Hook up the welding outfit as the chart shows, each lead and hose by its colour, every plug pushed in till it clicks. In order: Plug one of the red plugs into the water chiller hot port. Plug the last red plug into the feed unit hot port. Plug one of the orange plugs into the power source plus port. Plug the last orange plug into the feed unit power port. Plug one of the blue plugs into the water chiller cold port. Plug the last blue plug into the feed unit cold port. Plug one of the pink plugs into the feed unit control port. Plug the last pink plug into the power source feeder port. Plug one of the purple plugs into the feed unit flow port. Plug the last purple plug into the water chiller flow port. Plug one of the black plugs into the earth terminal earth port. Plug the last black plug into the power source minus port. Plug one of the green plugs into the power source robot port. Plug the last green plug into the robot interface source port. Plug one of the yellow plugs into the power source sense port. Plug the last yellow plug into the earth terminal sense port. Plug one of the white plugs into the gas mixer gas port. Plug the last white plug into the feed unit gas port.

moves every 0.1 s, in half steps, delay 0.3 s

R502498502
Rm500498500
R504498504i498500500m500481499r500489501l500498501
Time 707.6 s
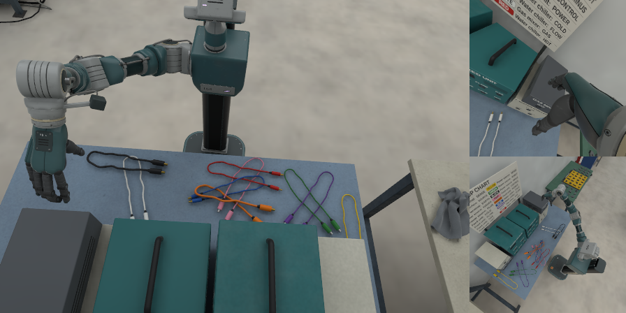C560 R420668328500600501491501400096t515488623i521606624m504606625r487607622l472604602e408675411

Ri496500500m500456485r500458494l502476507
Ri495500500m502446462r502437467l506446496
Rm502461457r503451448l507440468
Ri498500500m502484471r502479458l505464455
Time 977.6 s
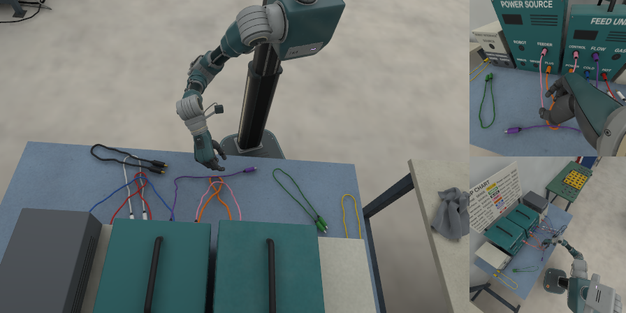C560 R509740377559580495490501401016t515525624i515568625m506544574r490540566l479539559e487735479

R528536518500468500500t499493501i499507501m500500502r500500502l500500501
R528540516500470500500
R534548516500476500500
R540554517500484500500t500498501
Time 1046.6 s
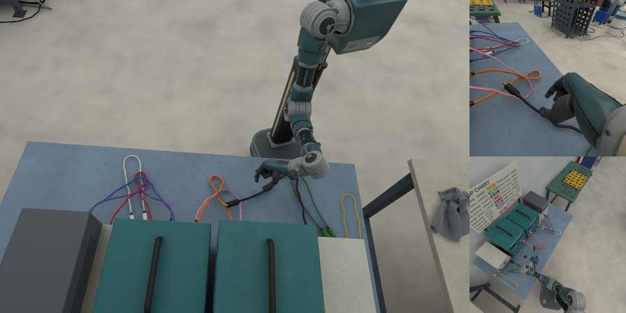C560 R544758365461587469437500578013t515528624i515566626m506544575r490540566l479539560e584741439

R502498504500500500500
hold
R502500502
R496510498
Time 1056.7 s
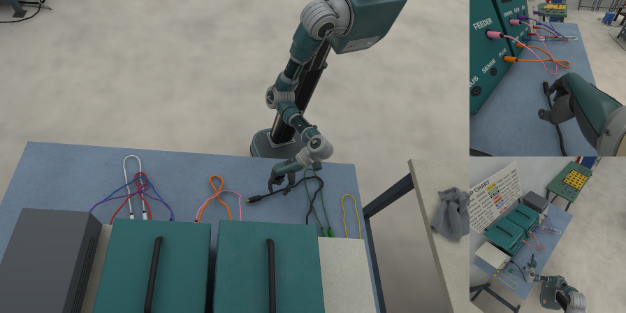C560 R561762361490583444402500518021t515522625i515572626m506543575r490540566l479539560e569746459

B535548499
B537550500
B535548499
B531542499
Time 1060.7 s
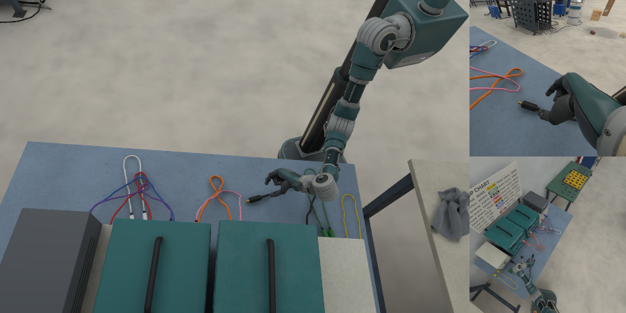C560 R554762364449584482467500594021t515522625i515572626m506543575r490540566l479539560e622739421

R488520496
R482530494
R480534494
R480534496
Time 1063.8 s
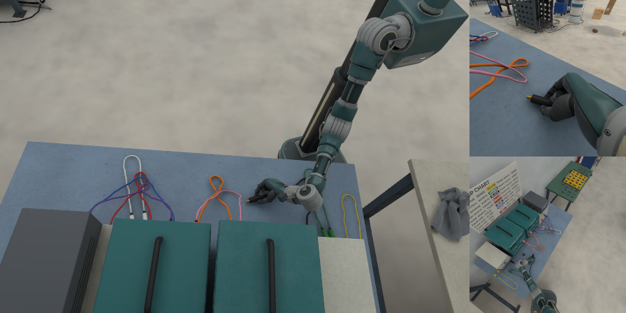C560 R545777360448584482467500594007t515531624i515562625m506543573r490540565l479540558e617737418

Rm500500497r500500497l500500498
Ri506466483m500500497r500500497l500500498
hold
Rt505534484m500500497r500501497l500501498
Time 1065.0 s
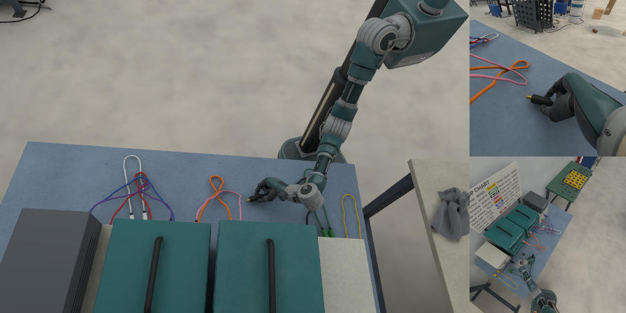C560 R545772361448584482467500594006t515532624i515562625m507545563r490541557l478541552e618737418

R506414518500482500500
R506418508500472500500
R506428496500466500500
R508434488500464502500e510500500
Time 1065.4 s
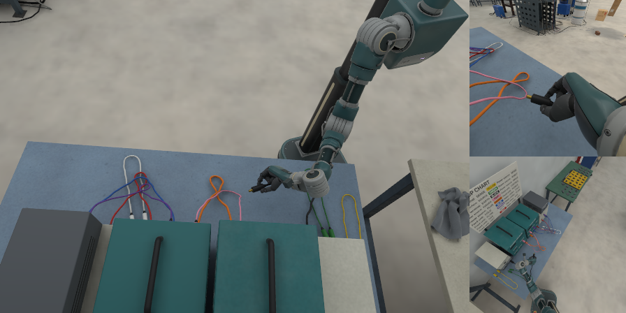C560 R546755365450584478460501592006t515532624i515562625m507545563r490543556l478542551e620739421

R510442482500464502500e512500496
R514448480500462500500e500500498
R512452480502462500500
R510456478500462500500
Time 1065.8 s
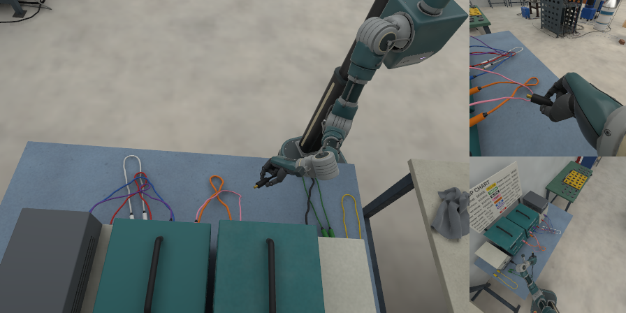C560 R547742363457584467441501581006t515532624i515562625m507545563r490543556l478542551e620740422

R512464476500462500500
R516476474500462500500
R516498472500462500500
R516520468502462500500
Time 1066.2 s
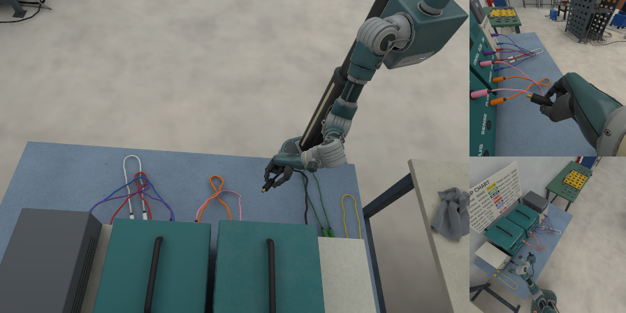C560 R550732356469584456419500558006t516532624i515562625m507545563r490543556l478542551e619740422

R518538466502462500500e490510528
R518548464500464498500e488510532
R518558466500468498500
R518566466500470500500
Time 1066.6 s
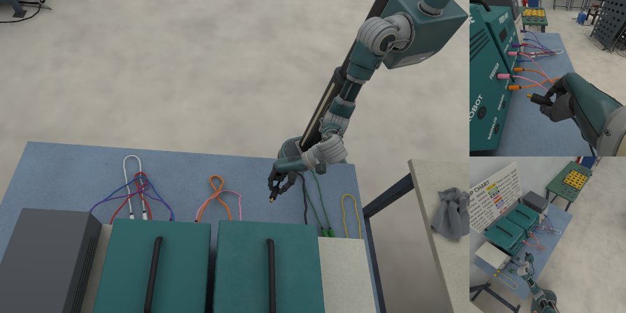C560 R554736349482585451406500534006t516532624i515562625m507545563r490543556l478542551e617741427

R516576468500476500500
R514580468500484500500
R510568466500490500500
R506552464500494500500
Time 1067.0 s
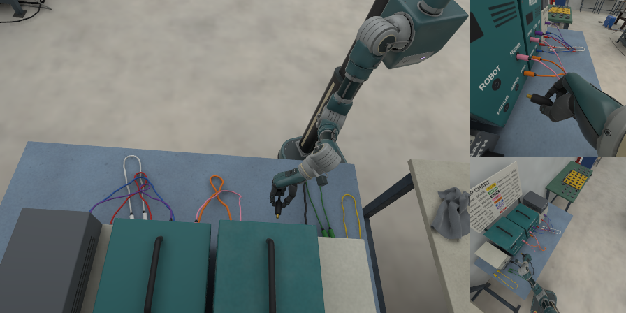C560 R557748342493585449401500515006t516532624i515562625m507545563r490543556l478542551e617743431

R502534460
R500522460
R500514464e488488472
R500510472
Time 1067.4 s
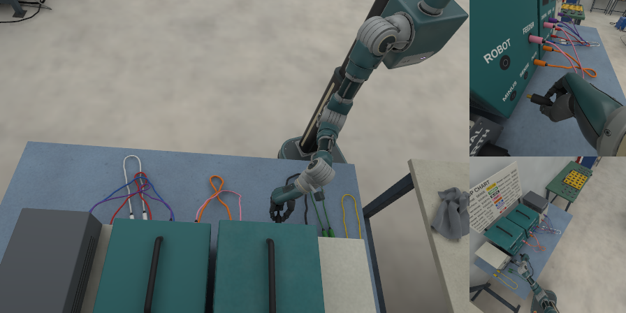C560 R559762333497586449400500507006t516532624i515562625m507545563r490543556l478542551e617743430

R500504486
hold
hold
hold
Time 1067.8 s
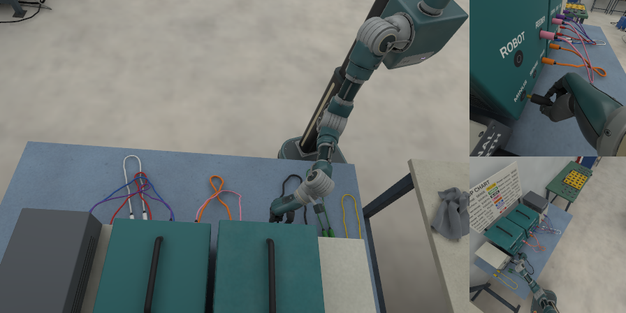C560 R559765326497586449400501508006t516532624i515562625m507545563r490543556l478542551e616741426

R498502502500496500500
R498506500500494500500
R498504498500494500500
R498502498500496500500
hold
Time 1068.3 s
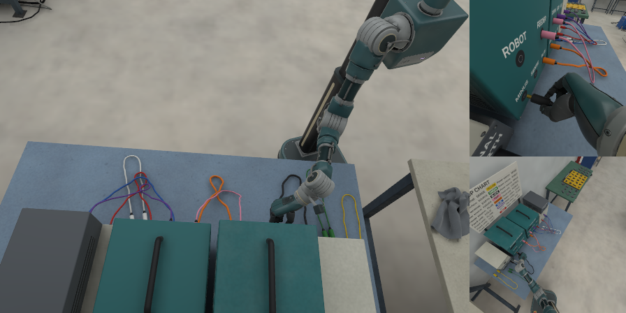C560 R559765326497586449400500506006t516532624i515562625m507545563r490543556l478542551e615741426

hold
R502496502
hold
hold
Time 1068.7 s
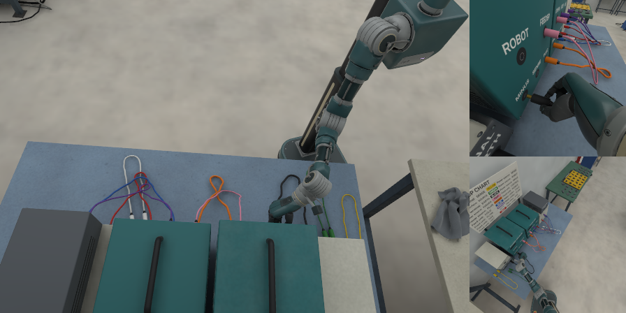C560 R558766325499586449400501504006t516532624i515562625m507545563r490543556l478542551e615741426

R502496498
R502496496
R502496494
R502496494
R500496494
R500498496
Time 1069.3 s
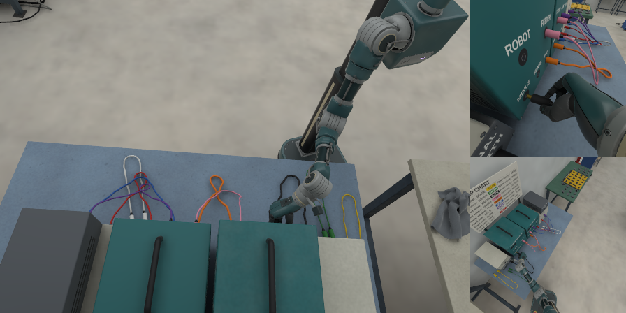C560 R559766324499586449400501504006t516532624i515562625m507545563r490543556l478542551e615740425

R502498498
hold
hold
R502498498
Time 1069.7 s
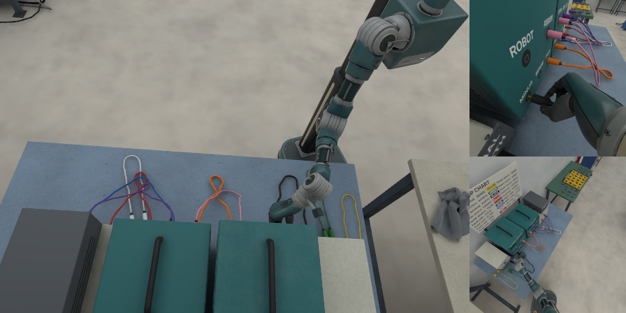C560 R558766323499586449400501504006t515532624i515562625m507545563r490543556l478542551e614740424

R502498496
R504496492
R504496490
R504498490
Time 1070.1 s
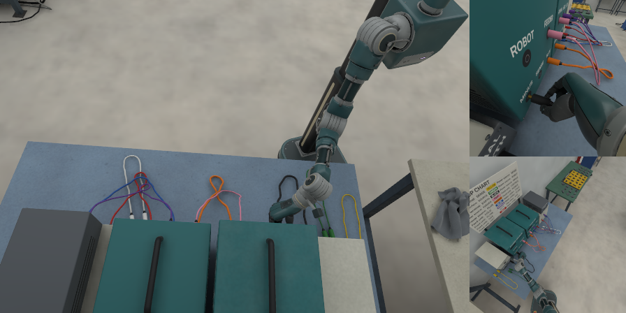C560 R558766323498586449400501504006t515532624i515562625m507545563r490543556l478542551e614740424

R504498490
R506498488
R506498486
R506498484
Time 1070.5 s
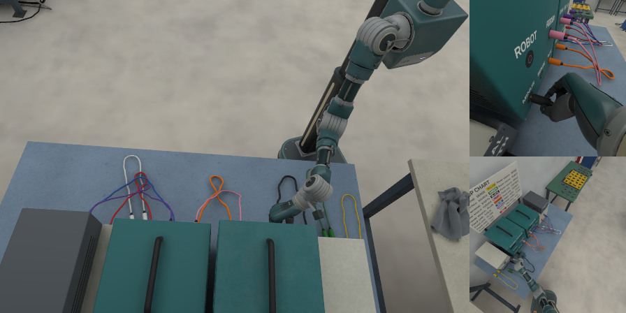C560 R558766322498586449400500504006t515533624i515562625m507545563r490543556l478542551e615739422

R506496482
R508496482t508533485i507466483
R508498482
hold
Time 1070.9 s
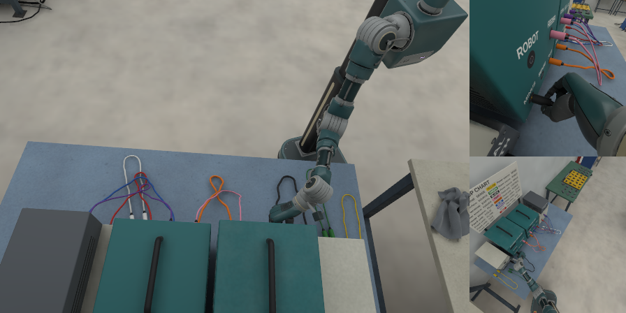C560 R558766321498586449400501505006t512533624i515563626m507545563r490543556l478542551e614738421

hold
R504498498
R502498506t506525490i505473489
R502498506t501509497i501490497
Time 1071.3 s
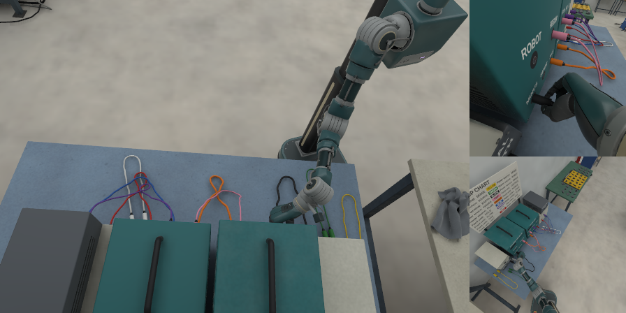C560 R558766320498586449400501505006t513533624i515563626m507545563r490543556l478542551e615738420

R504498504t499500500i500501500
Rt499499500i500501500
Rt500498500i500501500
Rt500498500i500501500
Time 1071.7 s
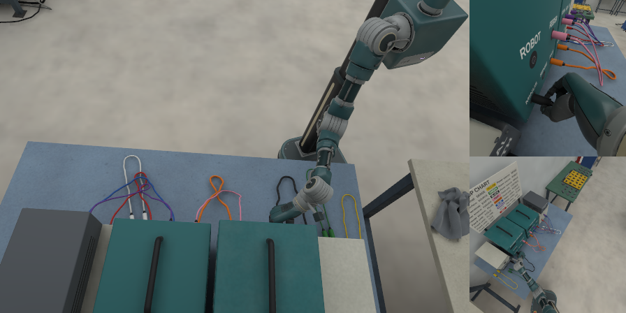C560 R559766320498586449400500504007t514532624i515564626m507545563r490543556l478542551e615739421

Rt500494500i500504499m500500502r500499501l500499501
Rt500491500i500507499m500499505r500499502
Rt501493500m500499504r500498506l501498505
Ri500502500m500500506r500499504l501499503
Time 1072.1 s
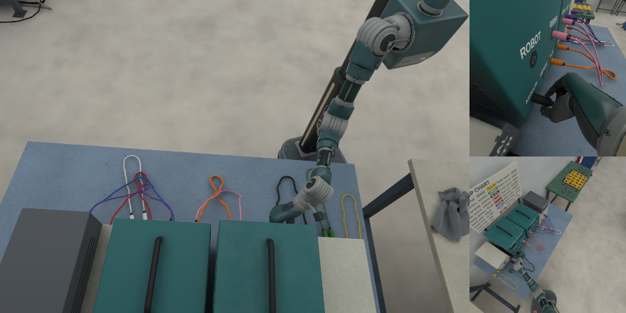C560 R559766320499586449400501504012t514529624i515567626m507545564r490543556l478542551e615739422

R500496504m500500506l501499505
R502488510r500498503l500499504
R502476516i500499500r500498504l500499504
R502464524m499500502l500500502
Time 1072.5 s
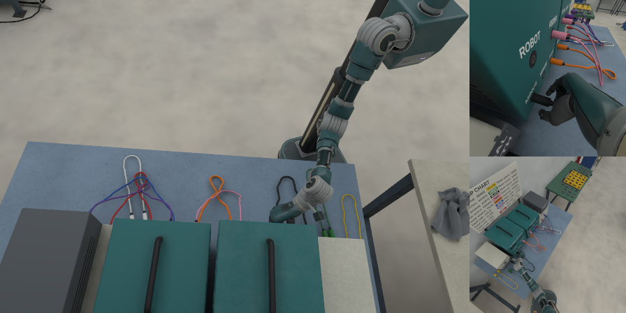C560 R559766321499586449400501504021t514522624i515573625m507544570r490541561l478540555e615739422

R502458532r500500502
R504456542m500500501r500501501
R504456552r500501501
R503458564e494514540
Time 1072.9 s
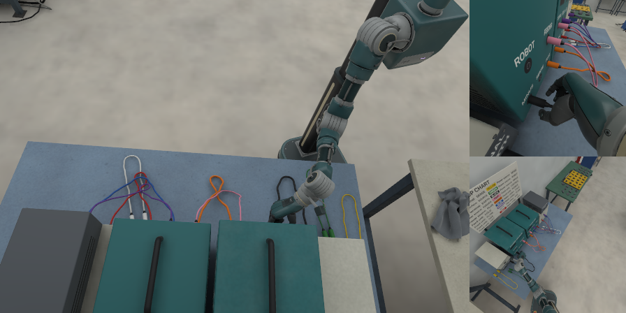C560 R559759325498586449400501504021t514522624i515572625m506543574r490539565l478539559e615740424

R503460574e494514548
R505462578e498514548
R505462576e500512544
R503466566e498510538
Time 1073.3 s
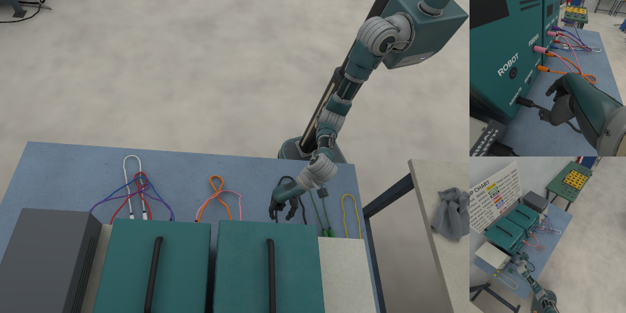C560 R559752336498586448400500504021t514522624i515572625m506543574r490540566l478539559e615742430

R504474552
R502486530
R502494512
hold
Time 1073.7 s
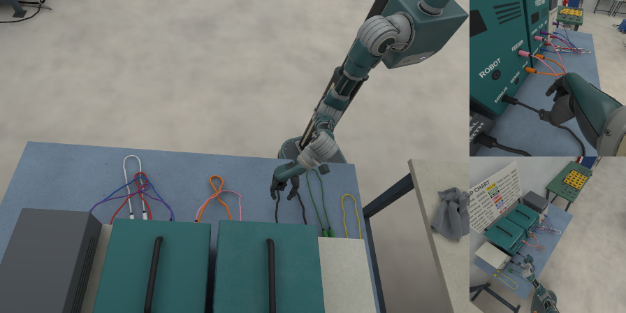C560 R560744350498586448400500504021t514522624i515572625m506543574r490540566l478539559e615745440

hold
R526504496500496500500t501502500i501498500e484500516
R554510490498490500500t501507499i501493499m500500498r500500499l501500499e480502528
R578516485498486500500t501502500i500498500m499500500r500500501l501500500e480502534
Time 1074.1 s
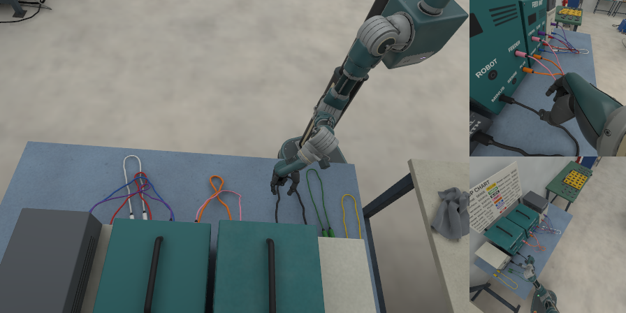C560 R560743353499586449400501504021t514522624i515572625m506543574r490540566l478539559e615745442

R590518483498484500500t501509498i501492498m500500498r500500499l500500499e498504526
R596520481496482500500t500497501i499502501m500500501r500500501l500500501e498502522
R598520479496482500500i499503501e496502518
R596522479496482500500e500500510
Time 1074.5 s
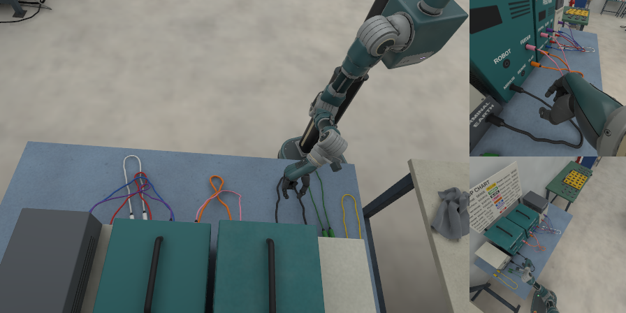C560 R572746350502585448400500497015t515526624i516568625m506543573r490540566l479539559e612746446

R592524477498482500500e490498504
R578536473498486498500e492498498
R558548466498490498500
R536552464
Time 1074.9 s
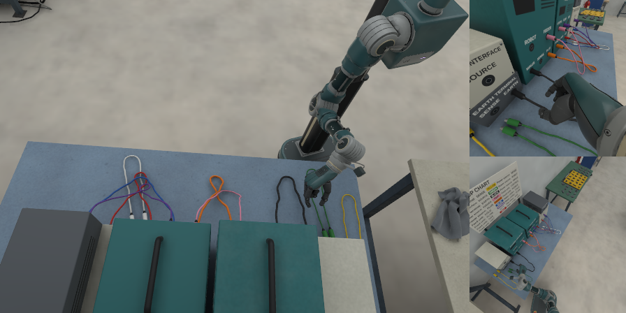C560 R595751344509584447402500482018t515524625i515570626m506543574r490540566l479539560e612746450

R518548470
R506530484500498500500
R502510496
hold
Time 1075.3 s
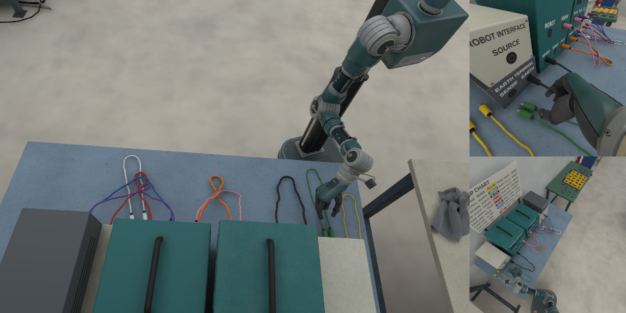C560 R604762337512584447402500478018t515524625i515570626m506543574r490540566l479539560e614746448

hold
R500506492t500501500i500499500
R500514480t500502500
R498522470t500506499i500494499m500500499r500500499l500500499
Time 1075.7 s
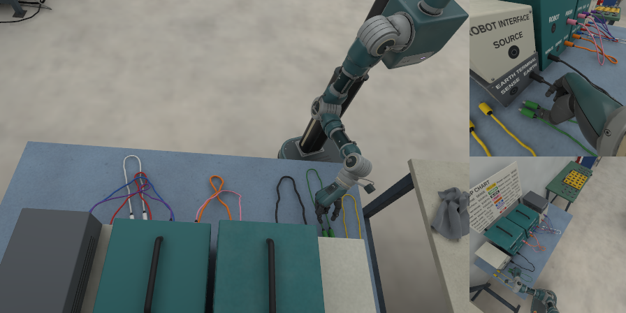C560 R604763336513584447403500477018t515524625i515570626m506543574r490540566l479539560e615746447

R498526466t500502500i500498500m500500501r500501500l500499500
R500528470498502500500t500504499i500496499m500501500r500500499e498496476
R502526476t500499500i500501500m500500501r499500500
R502522486
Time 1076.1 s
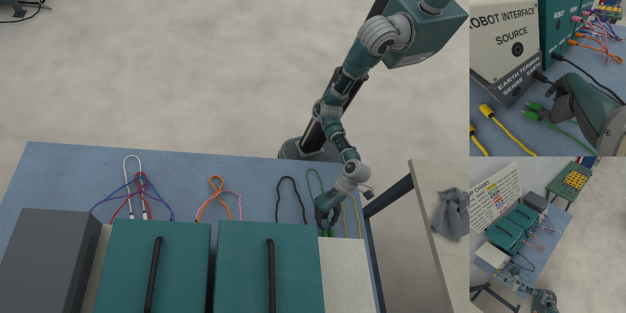C560 R603768330513584447403500477012t515528624i515566625m506543574r490540566l479539559e616746443

R504518492l500501500
R506516498
R506512500r501500500
R506512502
